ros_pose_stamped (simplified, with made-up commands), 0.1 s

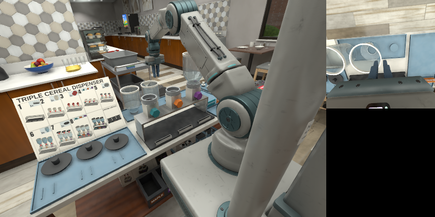R 701 -33 216, 0 1 -100, 8 -100 -1, 14. Base. Camera -144 337 502, 78 -37 -50, -46 -88 -7
pose: {position: {x: 0.7014, y: -0.0334, z: 0.2165}, orientation: {x: -0.999, y: -0.042, z: 0.001, w: 0.006}}
gripper: {position: 0.0135}
base: {forward: 0.0000, left: 0.0000, turn_left: 0.000}

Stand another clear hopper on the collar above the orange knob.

pose: {position: {x: 0.7015, y: -0.0333, z: 0.1993}, orientation: {x: -0.999, y: -0.042, z: -0.001, w: 0.005}}
